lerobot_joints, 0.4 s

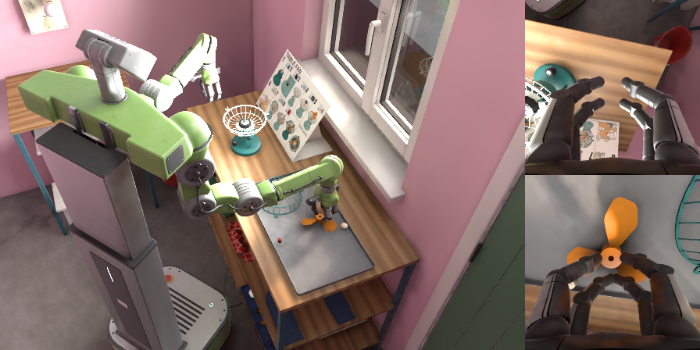R joints 36 -1 56 45 136 125 32, 458 -472 32, 1 0 -100, 38 92 1, 23, tips 18 -21 145, 18 18 146, -18 6 145, -18 -3 146. L joints 0 40 41 24 131 133 14, 666 193 171, 0 0 -100, 45 89 0, 23, tips 18 19 146, 18 -20 147, -18 -20 146, -18 19 146. Torso joints 690. Base. Camera -628 -888 1486, 57 36 -74, 53 -85 0
{"right_j1.pos": 36.3, "right_j2.pos": -0.6, "right_j3.pos": 56.1, "right_j4.pos": 45.2, "right_j5.pos": 136.4, "right_j6.pos": 125.3, "right_j7.pos": 32.1, "right_grip.pos": 18, "right_thumb_x.pos": 18.4, "right_thumb_y.pos": -20.9, "right_thumb_z.pos": 145.2, "right_index_x.pos": 18.4, "right_index_y.pos": 17.8, "right_index_z.pos": 145.6, "right_middle_x.pos": -18.4, "right_middle_y.pos": 6.1, "right_middle_z.pos": 145.2, "right_ring_x.pos": -18.4, "right_ring_y.pos": -2.9, "right_ring_z.pos": 145.5, "left_j1.pos": -0.4, "left_j2.pos": 39.7, "left_j3.pos": 41.5, "left_j4.pos": 24.4, "left_j5.pos": 130.8, "left_j6.pos": 133.4, "left_j7.pos": 14.2, "left_grip.pos": 18, "left_thumb_x.pos": 18.4, "left_thumb_y.pos": 19.3, "left_thumb_z.pos": 146.2, "left_index_x.pos": 18.4, "left_index_y.pos": -19.6, "left_index_z.pos": 146.6, "left_middle_x.pos": -18.4, "left_middle_y.pos": -19.8, "left_middle_z.pos": 146.4, "left_ring_x.pos": -18.4, "left_ring_y.pos": 18.8, "left_ring_z.pos": 146.4, "t1.pos": 690.3, "forward.pos": 0.0, "left.pos": 0.0, "turn_left.pos": 0.0}

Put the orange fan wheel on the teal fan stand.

{"right_j1.pos": 33.9, "right_j2.pos": -1.4, "right_j3.pos": 61.8, "right_j4.pos": 44.0, "right_j5.pos": 131.4, "right_j6.pos": 132.1, "right_j7.pos": 28.0, "right_grip.pos": 6, "right_thumb_x.pos": 18.4, "right_thumb_y.pos": 10.1, "right_thumb_z.pos": 130.2, "right_index_x.pos": 18.4, "right_index_y.pos": -24.8, "right_index_z.pos": 118.2, "right_middle_x.pos": -18.4, "right_middle_y.pos": -34.6, "right_middle_z.pos": 113.3, "right_ring_x.pos": -18.4, "right_ring_y.pos": 37.9, "right_ring_z.pos": 112.6, "left_j1.pos": -0.3, "left_j2.pos": 39.7, "left_j3.pos": 41.4, "left_j4.pos": 24.4, "left_j5.pos": 130.8, "left_j6.pos": 133.3, "left_j7.pos": 14.2, "left_grip.pos": 18, "left_thumb_x.pos": 18.4, "left_thumb_y.pos": 18.6, "left_thumb_z.pos": 146.2, "left_index_x.pos": 18.4, "left_index_y.pos": -20.4, "left_index_z.pos": 146.3, "left_middle_x.pos": -18.4, "left_middle_y.pos": -20.0, "left_middle_z.pos": 146.7, "left_ring_x.pos": -18.4, "left_ring_y.pos": 18.8, "left_ring_z.pos": 146.4, "t1.pos": 690.3, "forward.pos": 0.0, "left.pos": 0.0, "turn_left.pos": 0.0}
